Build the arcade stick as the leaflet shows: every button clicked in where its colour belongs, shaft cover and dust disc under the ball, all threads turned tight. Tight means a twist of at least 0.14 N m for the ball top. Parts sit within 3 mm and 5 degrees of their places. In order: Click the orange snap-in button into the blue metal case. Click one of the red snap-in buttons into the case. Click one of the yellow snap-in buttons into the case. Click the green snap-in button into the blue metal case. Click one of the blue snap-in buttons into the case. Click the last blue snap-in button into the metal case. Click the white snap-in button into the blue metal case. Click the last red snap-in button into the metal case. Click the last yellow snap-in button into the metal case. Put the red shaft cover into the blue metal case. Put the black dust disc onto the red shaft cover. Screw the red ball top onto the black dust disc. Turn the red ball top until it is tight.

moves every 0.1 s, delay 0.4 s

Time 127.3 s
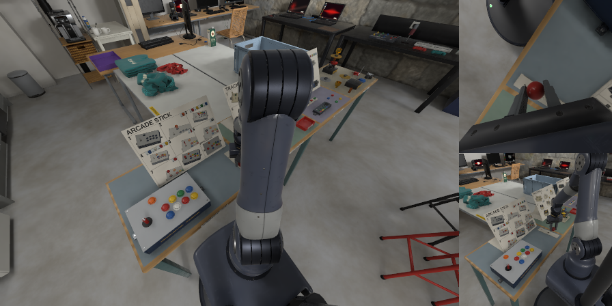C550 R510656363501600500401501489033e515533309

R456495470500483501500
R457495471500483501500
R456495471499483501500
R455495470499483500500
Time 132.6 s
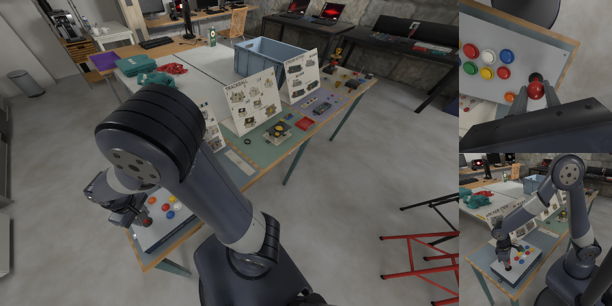C550 R420654301500600500476500403033e479536288

R501500501501556500500
R501500501501554500500
R502500501501554499500
R502500501501555499500
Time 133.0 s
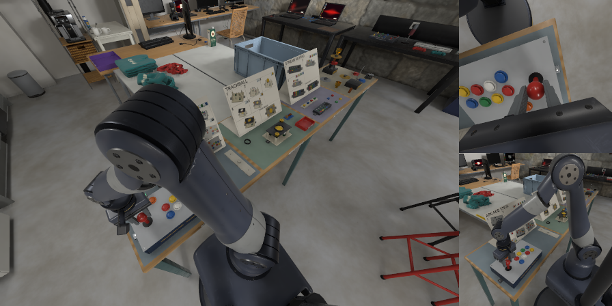C550 R420655301500600499411500454033e479537288

R502500501501555500500
R502500501501555500500
R502500501501556499500
R502500501501555500500
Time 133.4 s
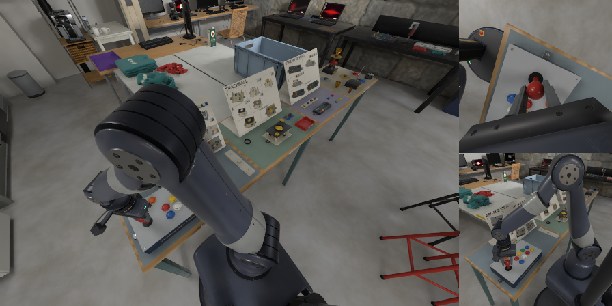C550 R420655301500600500406500533033e479537288

R503500501501551500500
R503500501501532500500
hold
hold
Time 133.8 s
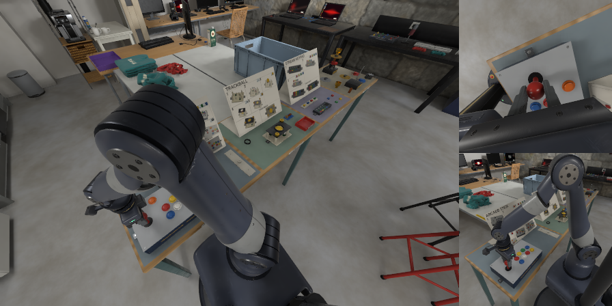C550 R420655301500600500451500587033e478537288

R503500500500500499500
hold
hold
R501499500500500500500
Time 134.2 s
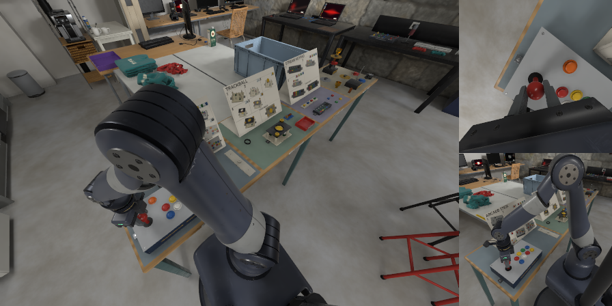C550 R420655301499600500498500600033e479537288

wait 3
R501499500500500500510
R501499500500500500507
hold
hold
R501500500500498500500
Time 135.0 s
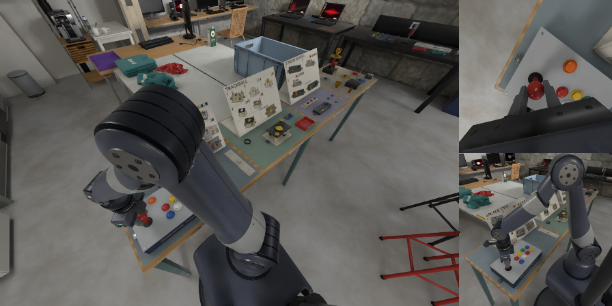C550 R420655301500600500499500600036e478537288

R502500501500481500500
R503500501500460500500
R502500500500448500500
R501500500500446500500
R501500500499446500500
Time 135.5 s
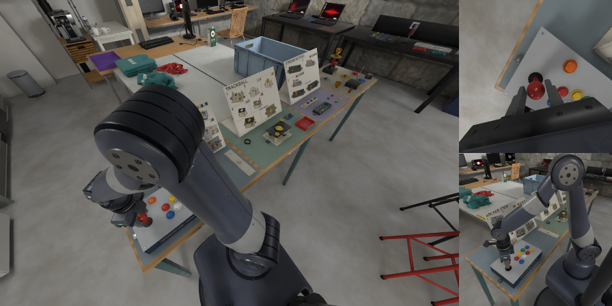C550 R420655301500600500495500600040e478537288

R502500500499446500500
R501499500499446500500
R501499500500445500500
R501499501500445500500
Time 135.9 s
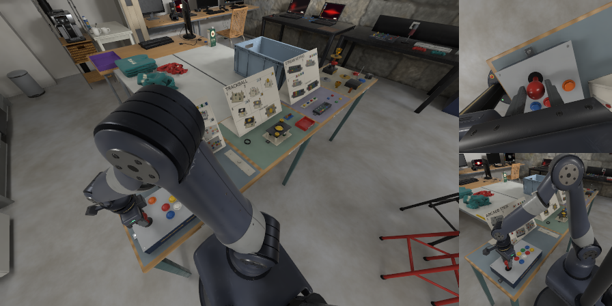C550 R420655301500600500428500569040e478537288

R501499501499446500500
R501500500499446500500
R501500500500446500500
R501499500500445500500
